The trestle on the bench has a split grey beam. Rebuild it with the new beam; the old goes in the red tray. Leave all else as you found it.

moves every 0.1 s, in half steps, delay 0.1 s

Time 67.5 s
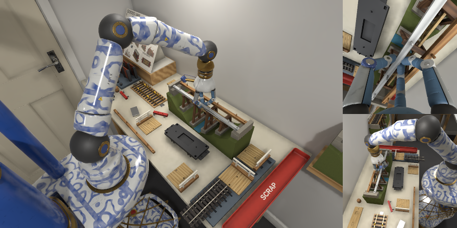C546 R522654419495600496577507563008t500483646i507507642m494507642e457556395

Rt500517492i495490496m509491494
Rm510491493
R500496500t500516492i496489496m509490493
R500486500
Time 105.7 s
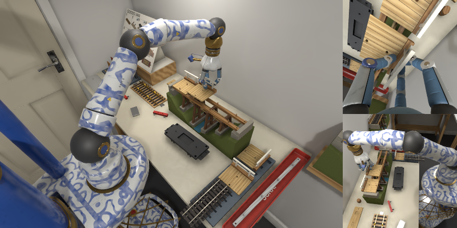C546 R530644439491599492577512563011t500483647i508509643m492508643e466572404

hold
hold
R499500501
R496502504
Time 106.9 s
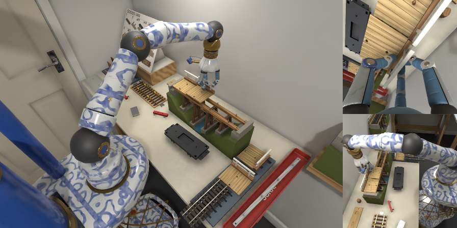C546 R529648441491599491577513563011t500483647i508509643m492509643e466573405

R500510500
R500510500
hold
R500502500
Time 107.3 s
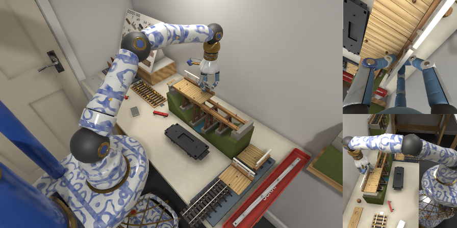C546 R529650441491599491577513563011t500483647i508509643m492509643e466574406

hold
hold
hold
R500498500t500506497i501497499m499497499
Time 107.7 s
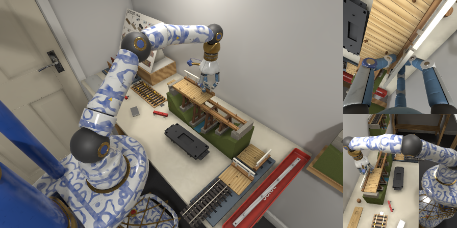C546 R529650441491599491577513563011t500483646i508509643m492509643e466574406

Rt500498499i508501502m492501502
R500496500t500493500i513504503m487504503
R500488500501500499500t500492500i514504503m487504503
R499478499503500497500m491503502
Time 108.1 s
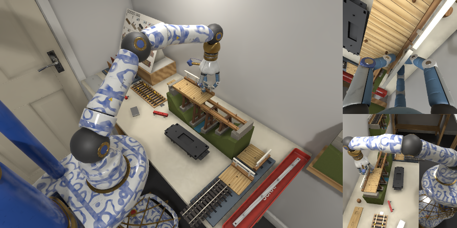C546 R529649441491599491577513563024t500478646i516511645m484511645e466573405

R499460499504500496500t500498500i504501501m496501501
R499444499504500493500e480472491
R499444499504500493500e479474493
R500452497506502494500i499500500
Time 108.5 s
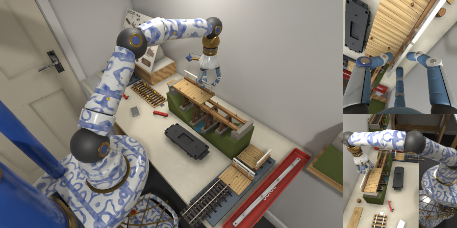C546 R529641441494600494577509563035t500475646i522513647m478512647e463569404

R509466486503508497500
R516480473500514500500
R527490457500524500500
R536496440500532500500
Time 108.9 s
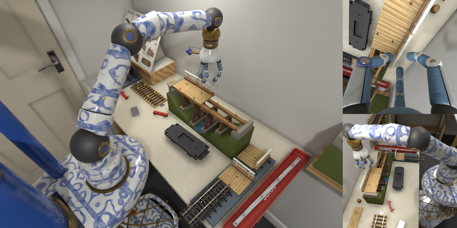C546 R532633437496600496582505557035t500475646i522513647m478512647e463565400

R539500434500536500500
R539504431500538500500
R539506431499538499500
R540508430499538499500
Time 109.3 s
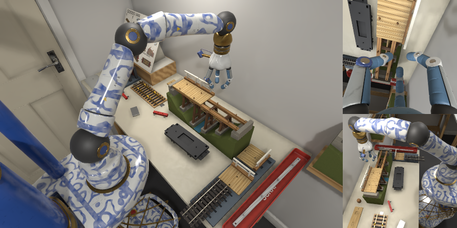C546 R540634422496600498595505532035t500475646i522513647m478512647e467564396

R542510431500538500500e526508489
R542510431500538500500e527512490
R540510433500538500500
R538510433501538499500
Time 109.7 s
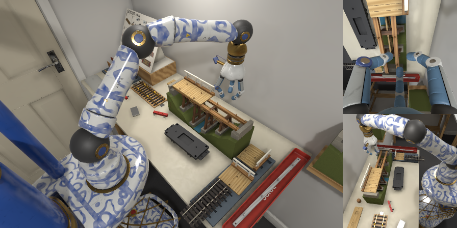C546 R549636409495600498600505507034t500475646i522513647m478512647e472565394

R539512431500538497500
R540514430499538499500
R540516433500538500500
R540520433500538500500
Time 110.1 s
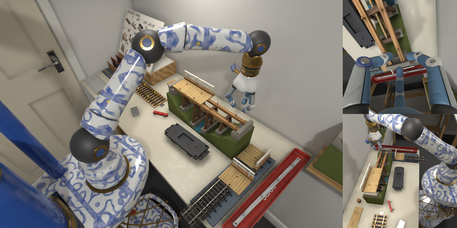C546 R559639392495600500596505474034t500475646i522513647m478512647e482569388

R540524433500536497500
R539528431500536497500e537528478
R539534431500538497500
R539544431499538499500
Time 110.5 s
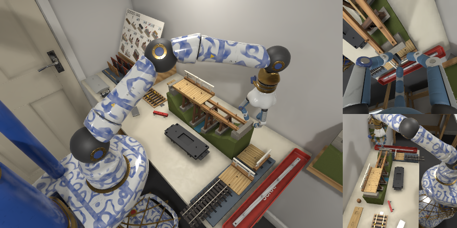C546 R568645376496600502585504447034t500475646i522513647m478512647e491575383

R539558434500536500500
R536572440501534499500
R527582454500526497500
R517582469500516497500
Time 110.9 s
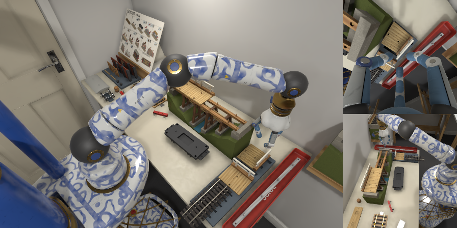C546 R576659363497600503567504426034t500475646i522513647m478512647e500585376

R509564486499508499500
R503540494
R500518500e501512507
R500506500501500499500e500506506
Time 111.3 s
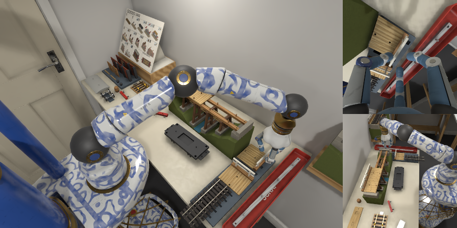C546 R578671360497600502563503423034t500475646i522513647m478512647e502590376

hold
hold
hold
hold
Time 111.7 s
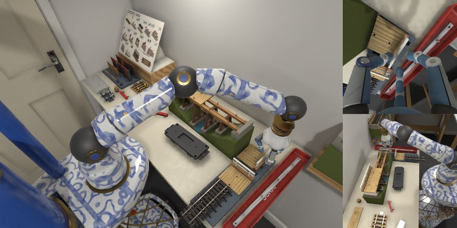C546 R578672360498600503563504423034t500475646i522513647m478512647e502590376

R500502500503500503500
R500508500507500507500
R500522500510500507500
R500536500510500507500
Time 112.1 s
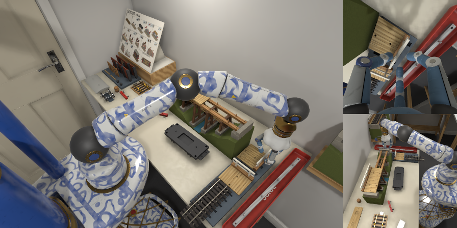C546 R578674360494600507563509423034t500475646i522513647m478512647e504593373

R499550501
R500558500
R500548500
R500532500
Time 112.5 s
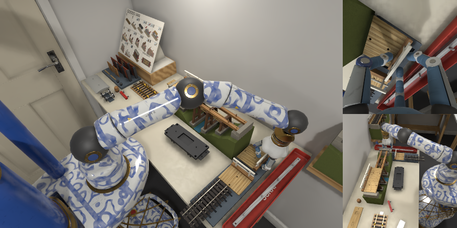C546 R578685360492599509563512423034t500475646i522513647m478512647e507599371

R499514501
hold
hold
Rt500502500i498499500m503499500
Rt500504500i496497500m504498500
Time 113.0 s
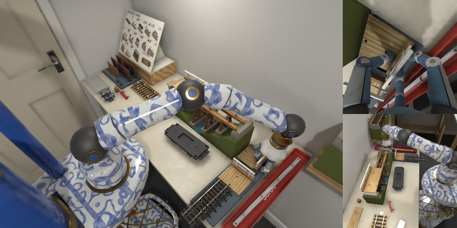C546 R578687360492599510563512423034t500475646i521512647m478512647e507600371

R499500501t500504500m505498500
Rt500504500i496497500m504498500
Rt500504500i495498500m504497500
Rt500504500i496498500m504498500
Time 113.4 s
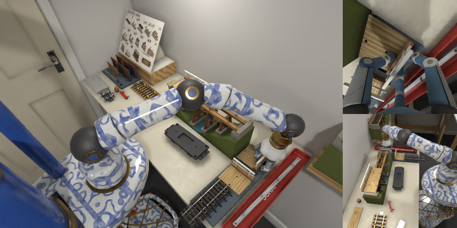C546 R577687360492599509563512423023t500480646i517509647m483510647e507600371

Rt500501500i497499499m503498499
Rt500505497i494496496m506496496
Rt500508496i490493494m510494494
Rt500509496i490494494m510494494
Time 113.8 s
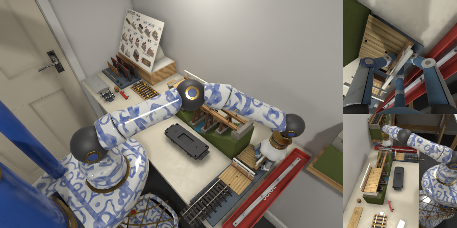C546 R577687360492599509563512423014t500482646i511508644m489508644e507600371

Rt500509496i492494496
hold
hold
R500488500
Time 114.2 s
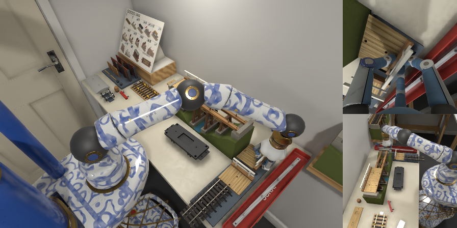C546 R577687360492599509563512423010t500482646i507507643m492507643e507600371

R499472499
R499444499
R500420500
R500402500e487458498
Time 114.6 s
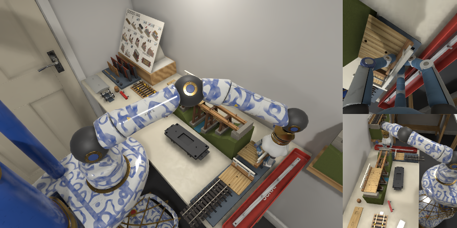C546 R577676360492599509563512423010t500482646i507507643m492507643e505593371

R500396500e487460496
R499396501e490462490
R500402500e490466484
R499420501501498501500e493474484
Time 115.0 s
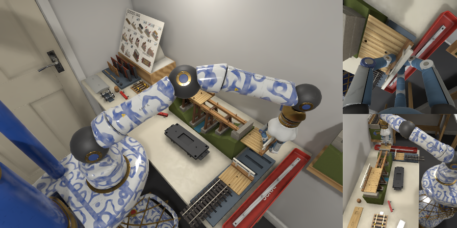C546 R577653360493599509563512423010t500482646i507507643m492507643e502584369

R496444504501496501500e494484491
R493464515500488500500
R486476528500478500500
R480484539500470500500
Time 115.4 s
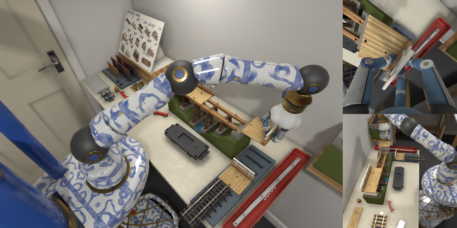C546 R576644364492599509570512430010t500482646i507507643m492507643e500580370

R477488548499466501500
R475492552499464501500
R474494551500462500500
R475494549500462500500
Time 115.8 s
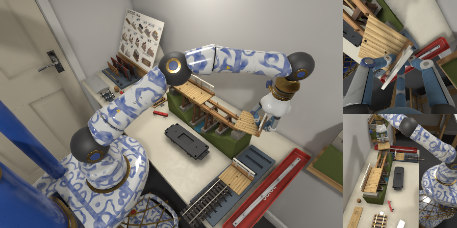C546 R570642374490599506587512451010t500482646i507507643m492507643e495577377

R474496551500464503500
R474496551500464503500
R475496549500462500500
R474496551500462500500
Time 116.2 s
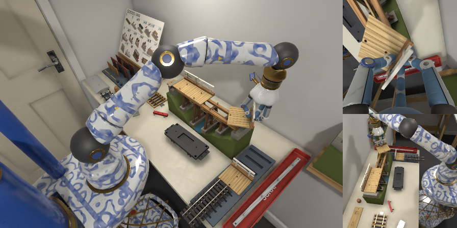C546 R564641385488599503597512478010t500482646i507507643m492507643e490574382

R474498551500464500500
R475498549500464500500e476496529
R474498551500464500500
R474500551500462500500
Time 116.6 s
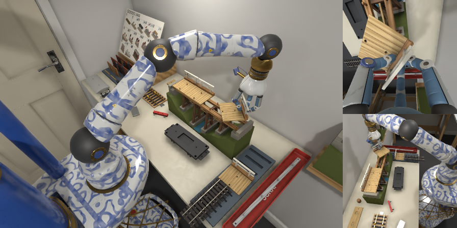C546 R558641397488599499599512506010t500482646i507507643m492507643e485573388

R474500551499462501500
R475500549499464501500
R474502551500464500500
R474502548500462500500
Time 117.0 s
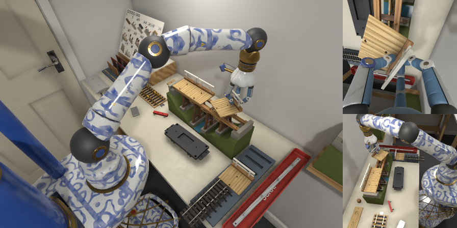C546 R553641408489599495593512534010t500482646i507507643m492507643e480572393

R475504549501462501500
R477508548500466500500
R477512542500470500500
R484514530500478500500
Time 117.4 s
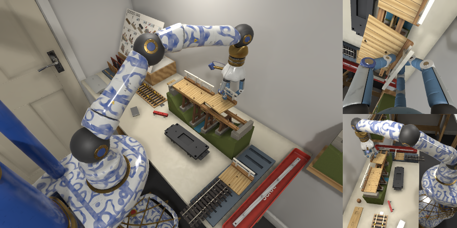C546 R547643418491599492581512558010t500482646i507507643m492507643e477572396

R491514517500488500500
R496508507500494500500
hold
hold
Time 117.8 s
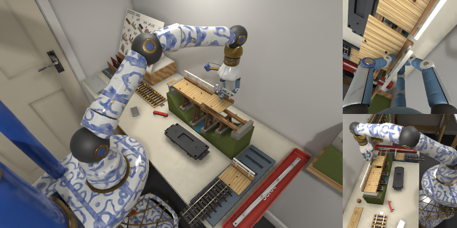C546 R546645420491599492577512563010t500482646i507507643m492507643e476572398

hold
R499500501
R497502503501500501500
R497504506
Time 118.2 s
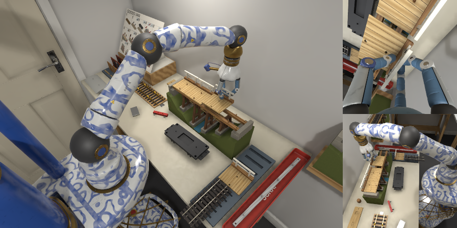C546 R546645420491599492577512563010t500482646i507507643m492507643e476572398

R497504506501500501500
R496506504
R496508501
R499508501
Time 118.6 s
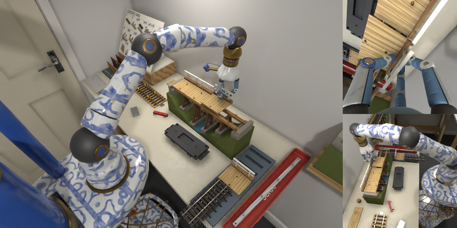C546 R545647421490599493577512563010t500482646i507507643m492507643e476573398

R500508500
R501510499
R500510500
R500510500
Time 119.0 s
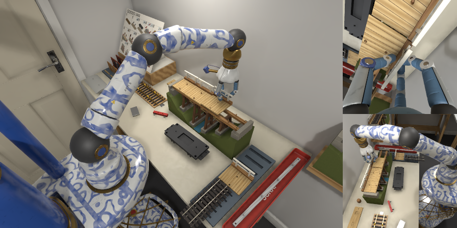C546 R545649422490599493577512563010t500482646i507507643m492507643e476573398

R499510499
R499508499
R500502500
hold
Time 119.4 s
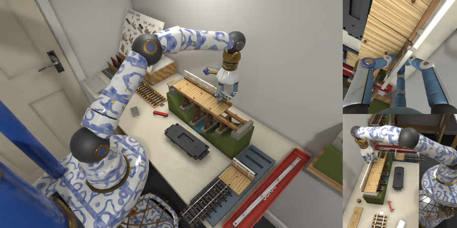C546 R545650421490599493577512563010t500482646i507508643m493508643e476574399

hold
Rt500508497i498495498m502495498
R500498500t500502499i505499501m496499501
Rt500495500i512503503m488503503
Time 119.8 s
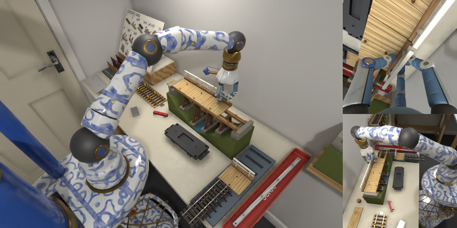C546 R545650421490599493577512563011t500481646i508508643m492508643e476574399

R500496500t500493500i514505503m486505503
R500488500501500499500i513505502m487505503
R500476500503500497500t500497501i507503501m494503502e489488500
R499456499506500494500i502501501m498501501e482476496
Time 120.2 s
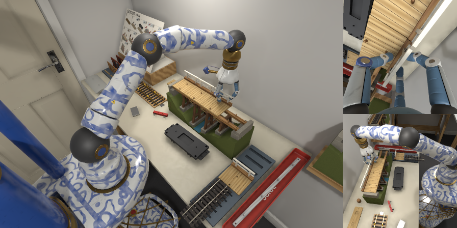C546 R545647422491599494577511563035t500475646i522513646m478513647e475572398

R499442499506500492500
R499444499504500493500i499500500m501500500
R501456499504500496500
R513464493
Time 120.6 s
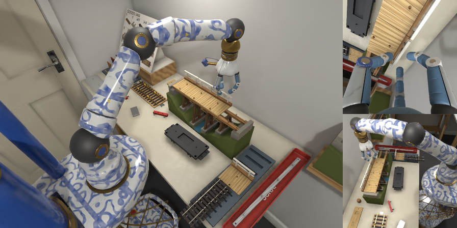C546 R545636422496600498577504563035t500474647i522513647m478513647e471566396

R524470482
R536480457
R543490430
R544500413500498500500
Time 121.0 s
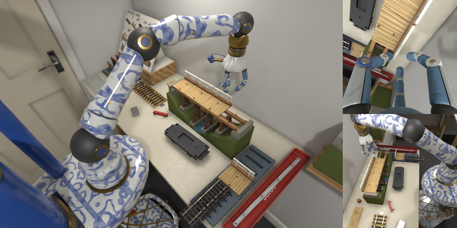C546 R553631412496600498577504563035t500474647i522513647m478513647e477566391

R541510407
R537518406499500499500e520500475
R532520407e520502478
R529524407
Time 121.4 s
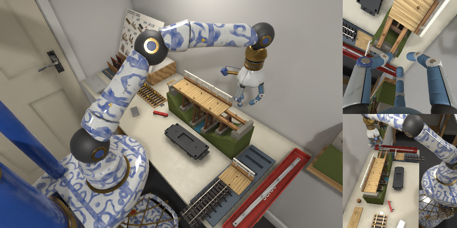C546 R561635392497600498577504564035t500475647i522513647m478513647e482566385

R527530404499498499500
R521538407
R514546414
R504556421
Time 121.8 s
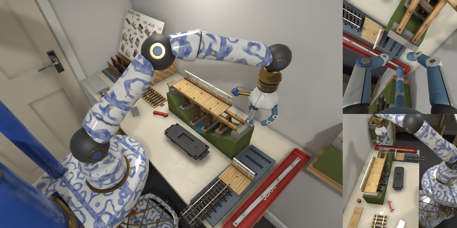C546 R566642374497600498576504565034t500475647i522513647m478513647e487566379

R494564425
R481572435e507506493
R471578450e504506501
R465578467e501504504
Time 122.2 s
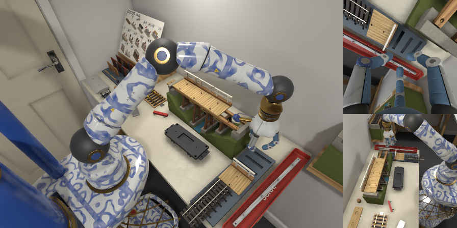C546 R562660357497600498576503565034t500475647i522513647m478513647e490568375

R464568477e501502504
R470550487e499502504
R482530496e499502504
R492512500
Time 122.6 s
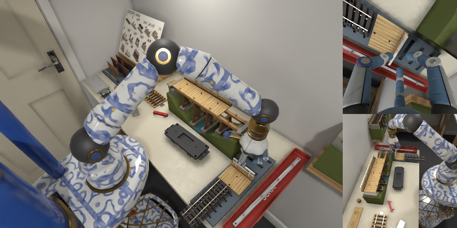C546 R556671354497600498576503565034t500475647i522513647m478513647e490568376

R497502500
hold
hold
R500504500499500504500
R501510501494498508500
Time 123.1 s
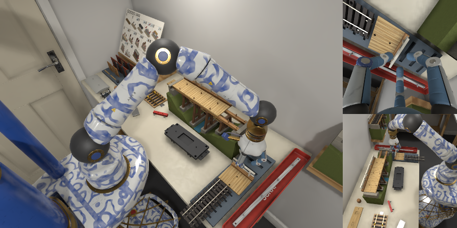C546 R556672354497600497576504565034t500475647i522513647m478513647e490569376

R501522501493498510500
R501534501494500508500
R500550500
R500560500499500501500
